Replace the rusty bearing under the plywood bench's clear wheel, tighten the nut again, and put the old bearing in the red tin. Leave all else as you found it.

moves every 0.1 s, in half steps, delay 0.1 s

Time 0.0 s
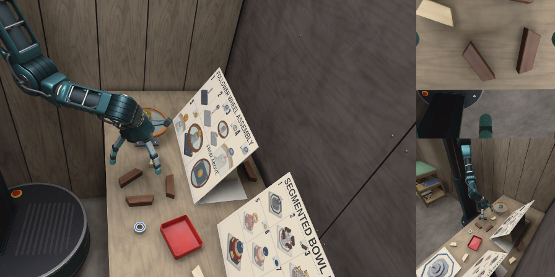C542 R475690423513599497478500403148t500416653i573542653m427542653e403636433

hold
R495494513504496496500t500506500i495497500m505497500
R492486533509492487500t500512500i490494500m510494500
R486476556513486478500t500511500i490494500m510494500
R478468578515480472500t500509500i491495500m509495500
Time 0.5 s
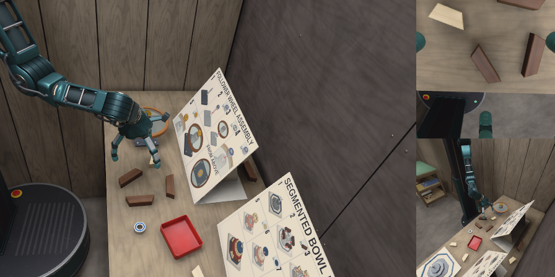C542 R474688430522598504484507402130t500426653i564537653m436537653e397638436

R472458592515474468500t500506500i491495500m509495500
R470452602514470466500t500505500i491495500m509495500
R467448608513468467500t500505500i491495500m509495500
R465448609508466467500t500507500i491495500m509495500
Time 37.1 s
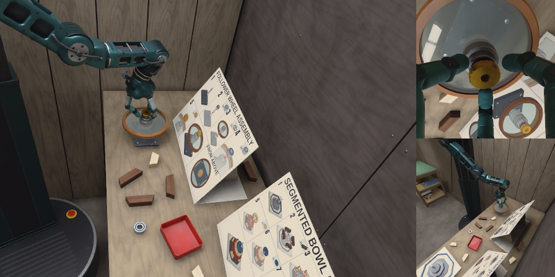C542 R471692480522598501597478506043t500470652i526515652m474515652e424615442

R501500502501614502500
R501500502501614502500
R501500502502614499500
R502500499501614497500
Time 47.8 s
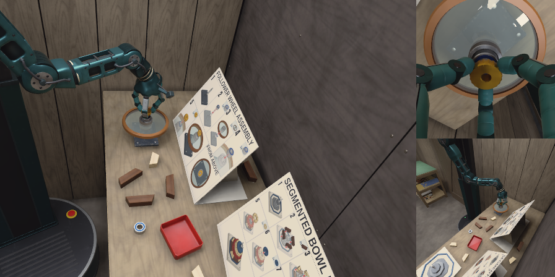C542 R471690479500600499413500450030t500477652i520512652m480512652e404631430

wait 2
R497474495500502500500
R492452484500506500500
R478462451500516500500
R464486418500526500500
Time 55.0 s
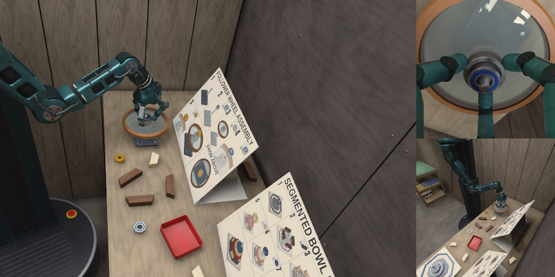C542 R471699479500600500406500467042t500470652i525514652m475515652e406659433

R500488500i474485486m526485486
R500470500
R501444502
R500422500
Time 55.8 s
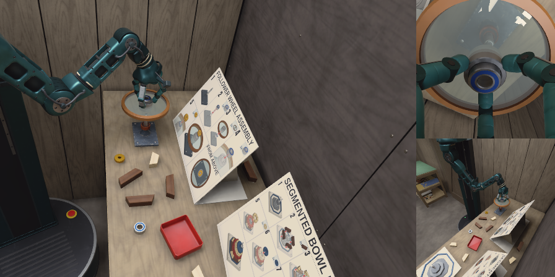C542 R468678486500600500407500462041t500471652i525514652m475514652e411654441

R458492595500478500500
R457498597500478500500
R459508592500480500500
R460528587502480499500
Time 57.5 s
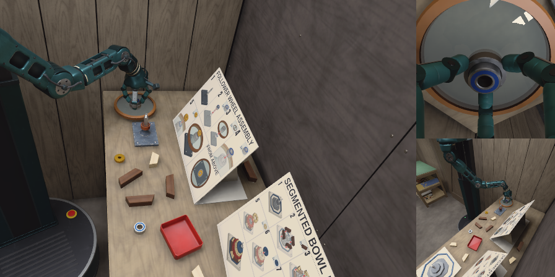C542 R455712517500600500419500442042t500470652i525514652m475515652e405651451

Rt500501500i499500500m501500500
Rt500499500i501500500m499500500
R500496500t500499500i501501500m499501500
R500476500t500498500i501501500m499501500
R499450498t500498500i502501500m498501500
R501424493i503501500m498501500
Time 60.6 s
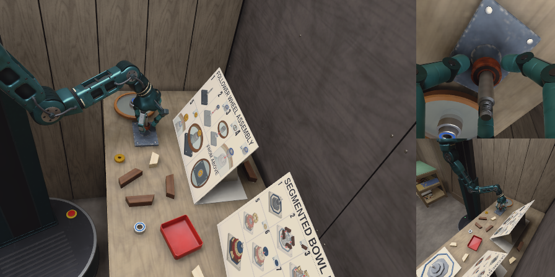C542 R472707480500600500406500467038t500472652i524514652m476514652e405660432

Ri496498500m504498500
Rt500504501i496498500m504498500
Rt500504501i500500499m500500499
Rt500502500i500500499m500500499
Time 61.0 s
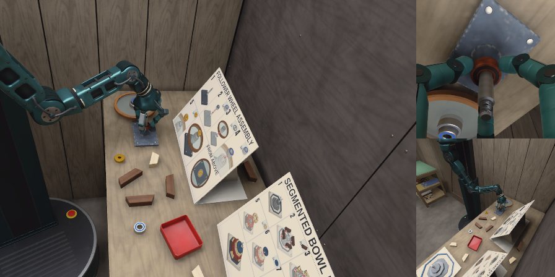C542 R472707480500600500406500467032t500476653i521512653m479512653e405660432

Rt500504498i492496497m508496497
Rt500508495i485492494m515492494
R499496498t500512494i481489491m519489491
R499480498
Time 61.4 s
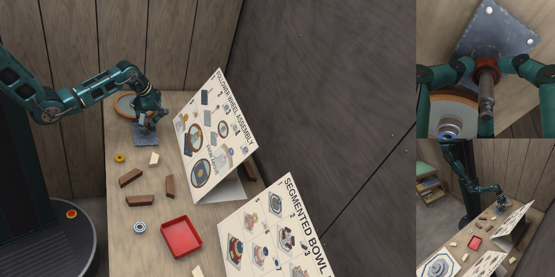C542 R472707480500600500406500467029t500478652i520512652m480512652e405660432

R500458500i483490492m517490492
R500434500
R499414498500502500500
R504404489503506496500
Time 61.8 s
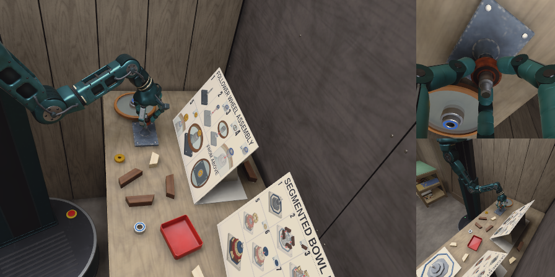C542 R472696479500600501405500467029t500478652i520512652m480512652e407659433

R509410473506510490500
R520440445515522477500
R530470420523534466500
R532486408528540462500
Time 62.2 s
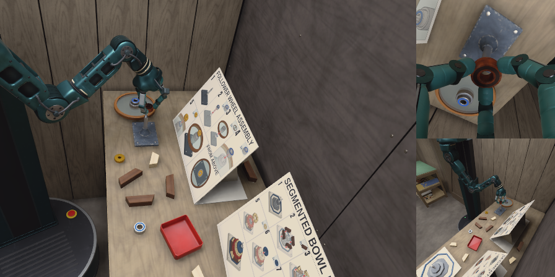C542 R475681472513599508403515480029t500478651i520512652m480512652e403662427

R532488406527540460500
R532488406526540458500
R533490410526538458500
R534490412527540460500
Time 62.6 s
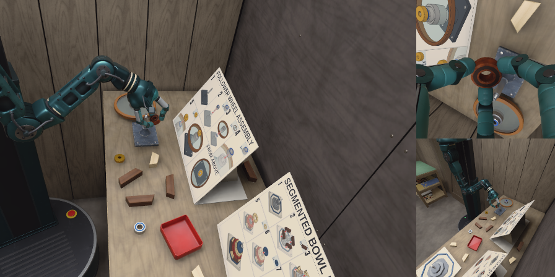C542 R483677452546587519411544514029t500478651i520512652m480512652e388668414

R533490410527540460500
R537492403525538465500
R541496399519534475500
R547500392509526500500
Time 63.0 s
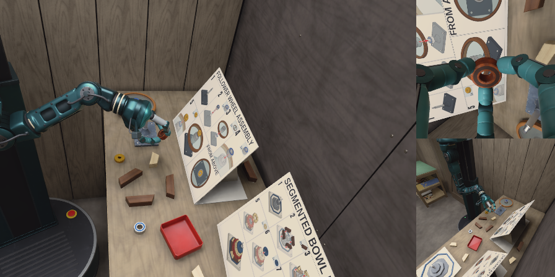C542 R491675431572567517434559547029t500478651i520512652m480512652e379669409

R551506387500514527500
R555510386492506546500i482491492m518491492
R555512386487500555500i482491492m518491492
R553512387486496558500i482491492m518491492
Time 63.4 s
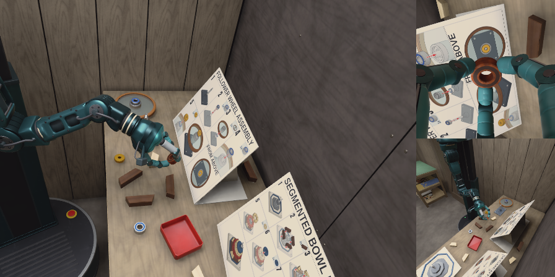C542 R501677407557582510427544553029t500478651i520512652m480512652e400665408

R551514387487496560500i482491491m518491491
R549522395488498557500i482491491m518491491
R544534404489498550500i482491491m518491491
R534556425490498538500i482491491m518492491
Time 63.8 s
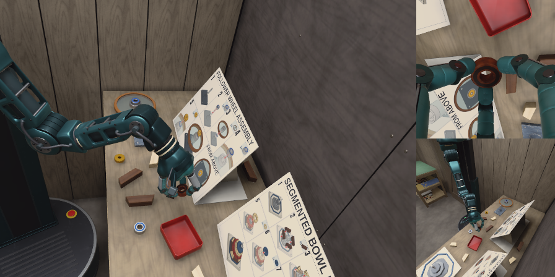C542 R511682383517598504413513548029t500478651i520512652m480512652e428651398

R522576449493498526500i482491491m518492491
R510574475495500513500i482492491m518492491
R504560491i482492491m518492491
R502536499i482492491m518492491
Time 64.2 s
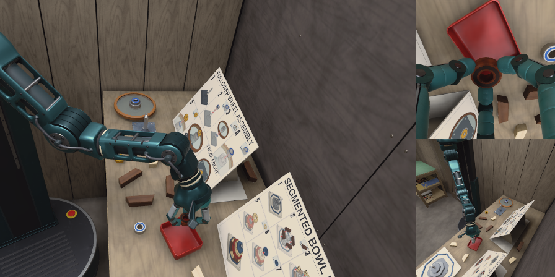C542 R514696373499600501412498547029t500478651i520512652m480512652e435644395

Ri482492491m518492491
Ri482492491m518492491
Ri482492492m518492492
R499502503i482492492m518492492
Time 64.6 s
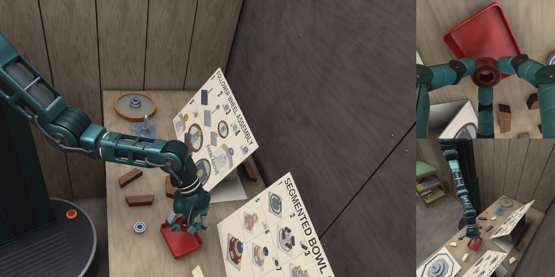C542 R515699373500600500412500547029t500478651i520512652m480512652e435645395

R503522505499502498500i482492491m518492491
R508544507499504498500i482492491m518492491
R507558505500504500500i482492491m518492491
R504560504i482492491m518492491
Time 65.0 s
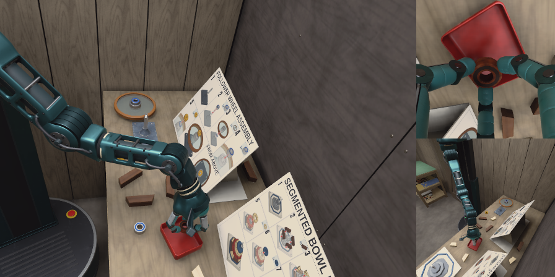C542 R516706374500600500413500549029t500478651i520512652m480512652e436644396

R501550502i482492491m518492491
R500534500i482492491m518492491
R500516500i482492491m518492491
Ri482492491m518492491
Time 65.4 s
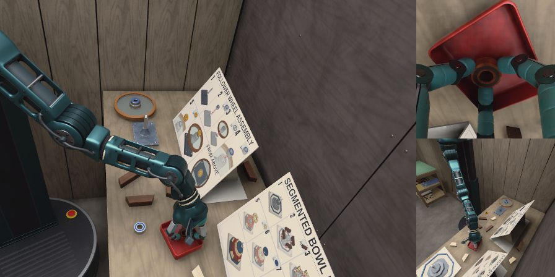C542 R516715374500600500413500549029t500478651i520512652m480512652e438642396

Ri482492491m518492491
Ri482492492m518493492
Rt500509497i485494494m515494494
Rt500503499i494498498m506498498
Rt500499500i501500500m499500500
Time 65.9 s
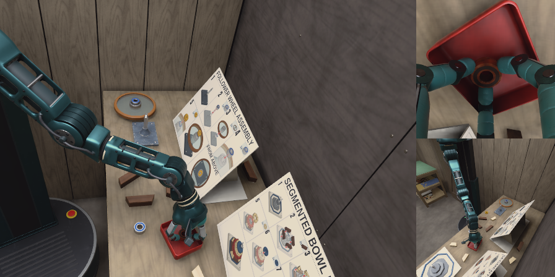C542 R516716375500600500413500549029t500478652i520512653m480512652e437642396

Rt500499500
R500498500t500498500i501501500m499501500
R500482500t500498500i502501500m498501500
R499460498t500497499i503502499m497502499
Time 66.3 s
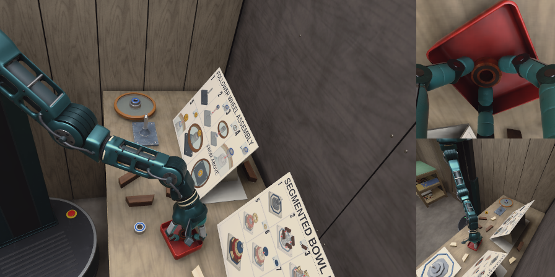C542 R516715375500600500413500549034t500476652i522513653m478513653e437642396

R493438499500502500500t500498500
R480426501500504500500t500498500i502501500m498501500
R453440503500508500500t500498500
R425466506499512503500t500498500
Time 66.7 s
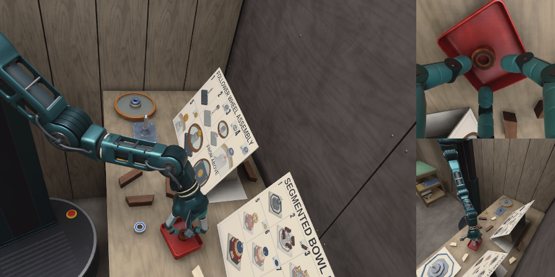C542 R513702375501600500414501551039t500473652i525514652m475514652e431648397

R409488505499516503500t500499501
R404496505501518502500t500499501
R406502504501518502500
R413506505501516502500
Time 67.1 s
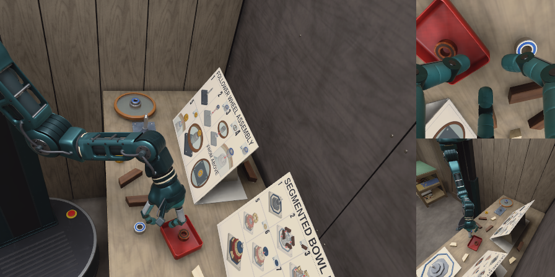C542 R494699376501600500420501560041t500471653i525514653m475515653e415659400

R439520503501510502500
R467530501501506502500
R488524499
hold
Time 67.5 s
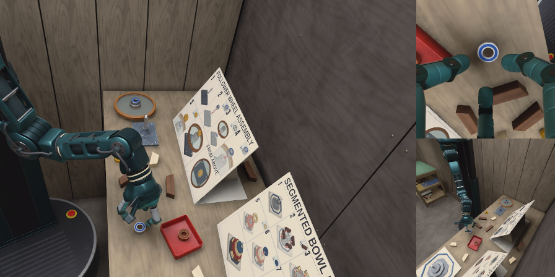C542 R483703377501600500425500566041t500471653i525514653m475515653e407663401

hold
hold
R498518501t500498500i502501500m498501500
R499538503t500497500i503502500m497502500
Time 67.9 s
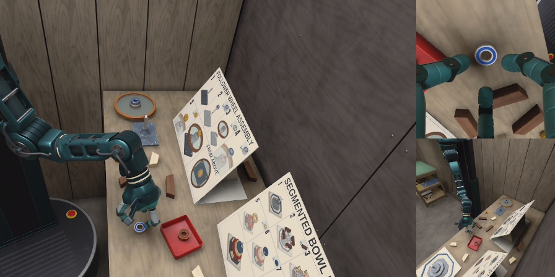C542 R483704377500600500425500566041t500471653i525514653m475515653e406663401

R499548503t500497500
R501546502
R498542501
R498534501
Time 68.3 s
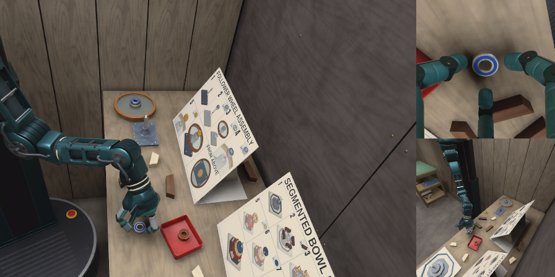C542 R483713377500600500425500566048t500468653i528516653m472516653e405664402

R500520500
hold
R500500500
hold
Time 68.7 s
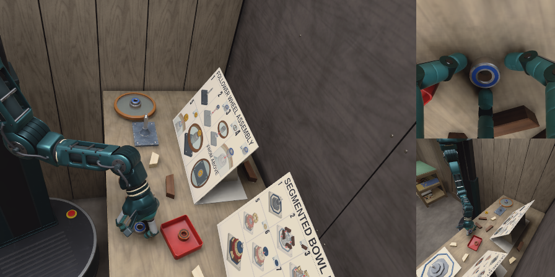C542 R483717377500600500425500566048t500468653i528516653m472516653e405664402

Rt500503500i497498500m503498500
Rt500505500i495497500m505497500
Rt500505500
Rt500505500i495497500m505497500
Rt500505500i495497500m505497500
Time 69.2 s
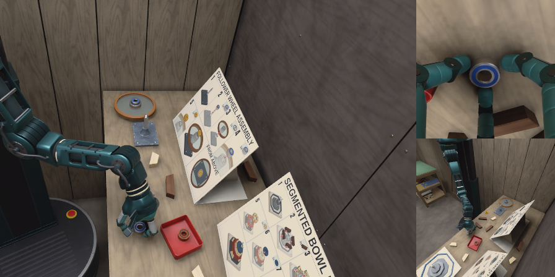C542 R483717377500600500425500566037t500473653i523513653m477513653e404664402

Rt500505500i495497500m505497500
Rt500503500i495497500m505497500
Rt500504499i495497498m504498498
Rt500508496i489494494m510494494
Rt500513494i484490491m516491491
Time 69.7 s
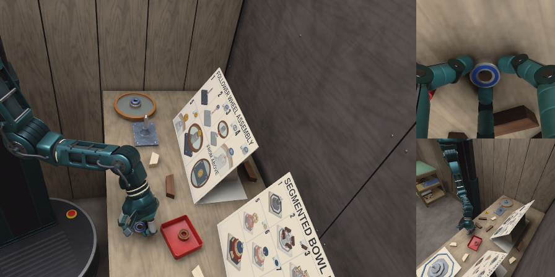C542 R483717377500600500425500566031t500476653i521512653m480512653e404664402

R500498500t500514494i483490491m517490491
R500480500m516491492
R500460500
R500436500
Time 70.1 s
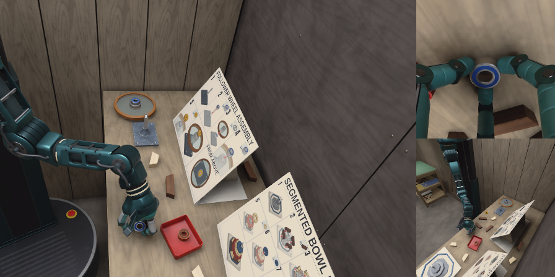C542 R483714377500600500425500566029t500477652i520511652m480511652e405664402

R500418500
R500406500
R500404504500500500500
R498404519500498491500
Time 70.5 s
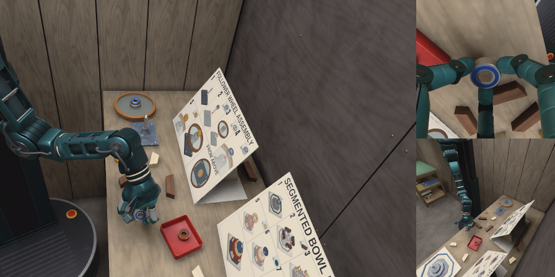C542 R483696377501600500425501566029t500477652i520511652m480511652e409662401

R493410539502496481500
R486426567504492467500
R484446589506488454500
R480466604506488445500
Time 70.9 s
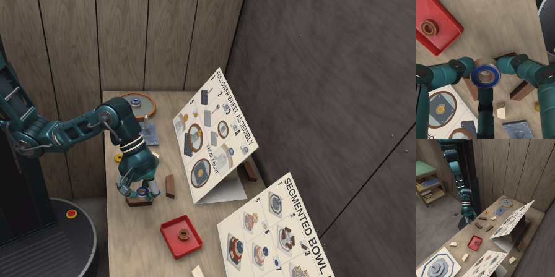C542 R482679388520598501424515563029t500477652i520511652m480511652e401665405

R481480610507488443500
R480486613506486441500
R483488614507484443500
R483490618505480451500
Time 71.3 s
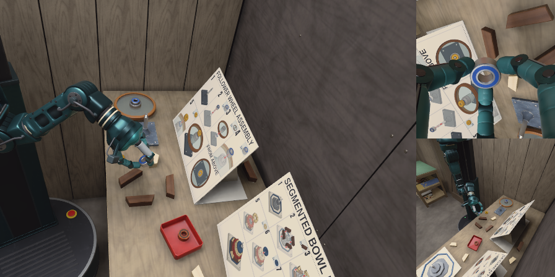C542 R479674412558581508430544557029t500477652i520511652m480511652e374669407

R483494618499474467500
R486502612488466495500
R490510606479462521500
R495510598475460535500
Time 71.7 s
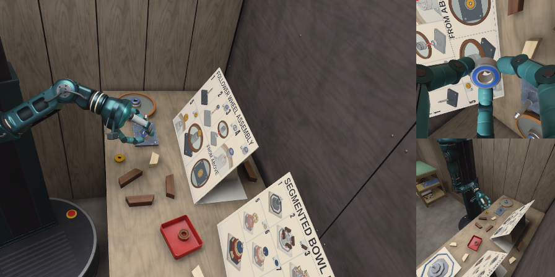C542 R476673436567572518428557540029t500477652i520511652m480511652e374669406

R495512594473460540500
R494512590473460540500
R493510589473460540500
R493508589473460540500
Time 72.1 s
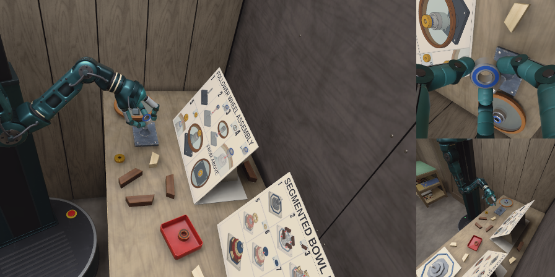C542 R474676457538591517408538506029t500477652i520511652m480511652e393666419

R494510590473460540500
R494516586474462538500
R494524574478468531500
R495534549486480521500
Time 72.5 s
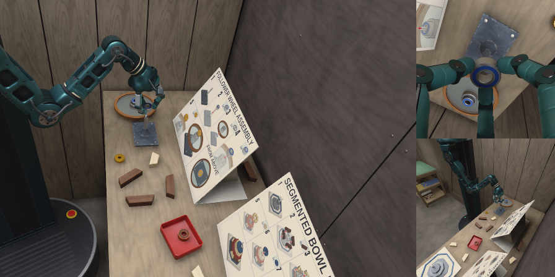C542 R472679475507600504404508474029t500477652i520511652m480511652e409658434

R497538521494490510500
R497526504
R499510498
hold
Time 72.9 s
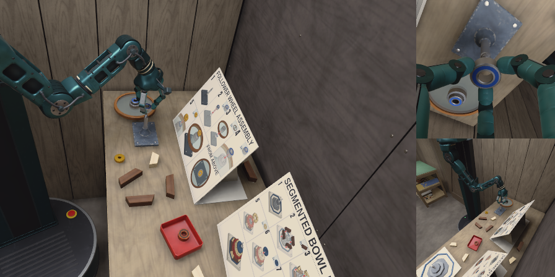C542 R471686480500600499406499467029t500477652i520511652m480511652e409657436

hold
hold
hold
R499512498
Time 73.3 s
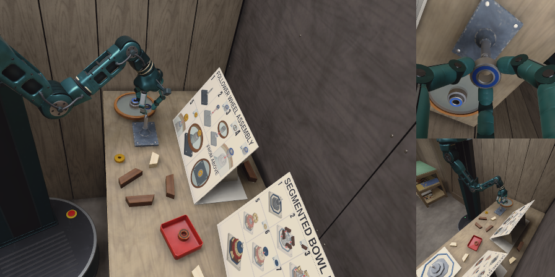C542 R471686480500600499406500467029t500477652i520511652m480511652e409657436

R499526498
R500532500
R500528500502500499500
R500526500
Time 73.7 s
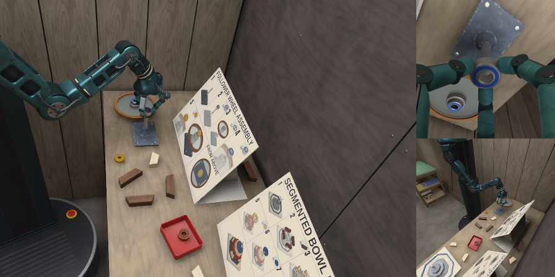C542 R471691480500600500405500467029t500477652i520511652m480511652e408658434

R499528498
R500532500
R500540500
R500544500
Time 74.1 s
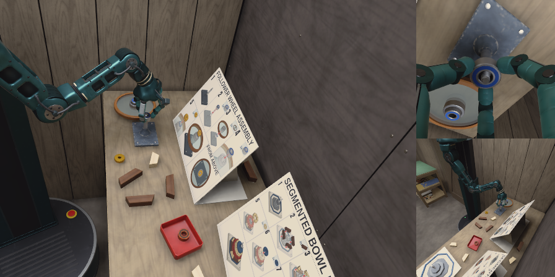C542 R471698480500600500406500467029t500477652i520511652m480511652e406659433

R500544500
R500536500
R500524500
R500512500
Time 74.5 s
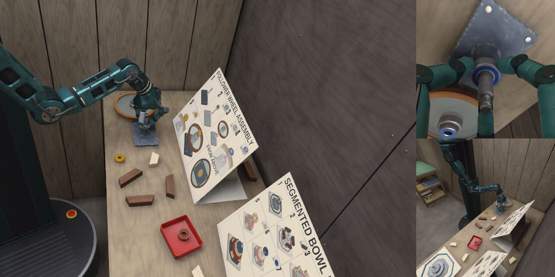C542 R471707480500600500406500467029t500477652i520511652m480511652e405660432

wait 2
R500500500t500506498i491495496m508496497
Rt500501500i500500501m501500500
Rt500499500i501500500m499500500
R500498500t500498500i501501500m499501500
R500482500t500498499i501501499m498501499
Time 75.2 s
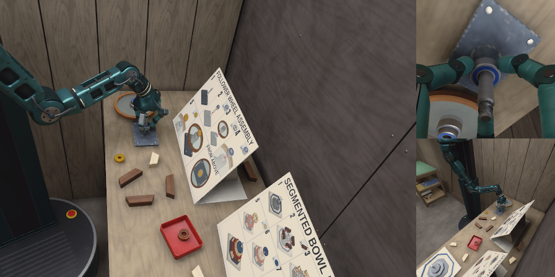C542 R471707480500600500406500467032t500476653i521512653m479512653e405660432

R500458500t500498499i502501499
R500430500t500492500i507504500m493504500
R497414504t500488500i511506500m490506500
R490416525
